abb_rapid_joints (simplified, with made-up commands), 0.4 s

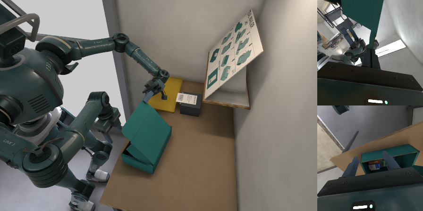R joints 95 17 -100 112 -96 83 -74, 377 -11 929, 14 -2 -99, 19 98 0, 70. L joints 83 48 -107 74 8 77 21, 484 135 1019, -21 -98 2, 69 -13 72, 2. Torso joints 384. Base. Camera 677 -464 1637, -15 68 -72, 98 21 0
T_ROB_R: MoveAbsJ [95.3,17.3,-99.8,112.4,-96.4,82.6,-73.6], v10, fine, tool0;
T_ROB_R: g_MoveTo 70.1;
T_ROB_L: MoveAbsJ [83.2,47.8,-106.5,74.2,8.2,76.9,21.4], v10, fine, tool0;
T_ROB_L: g_MoveTo 2.1;
Set_torso [384.1];
Set_base [0.0,0.0,0.0];

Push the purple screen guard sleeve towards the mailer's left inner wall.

T_ROB_R: MoveAbsJ [94.1,17.2,-100.7,108.7,-97.6,81.4,-76.9], v60, fine, tool0;
T_ROB_L: MoveAbsJ [83.6,47.7,-106.8,74.1,8.9,76.6,24.5], v20, fine, tool0;
T_ROB_L: g_MoveTo 3.4;
Set_base [0.1,-0.1,0.0];
